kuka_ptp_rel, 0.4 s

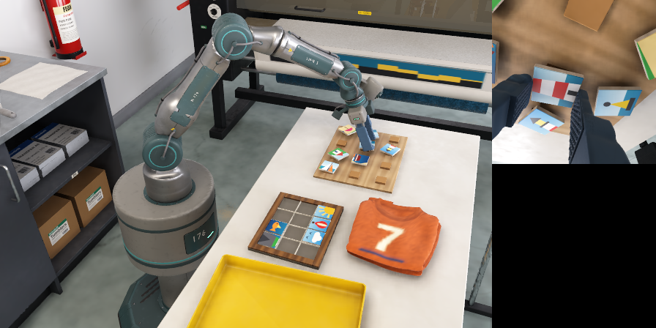R joints -48 30 90 -6 37 29, 498 493 37, 30 24 -92, -40 91 11, 46. Torso joints 17. Base. Camera 1067 -803 915, -53 62 -58, 78 63 -4

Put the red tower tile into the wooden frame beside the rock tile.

PTP_REL {A1 4.91, A2 -5.86, A3 4.31, A4 4.64, A5 3.03, A6 -18.07}
GRIP(42.5)
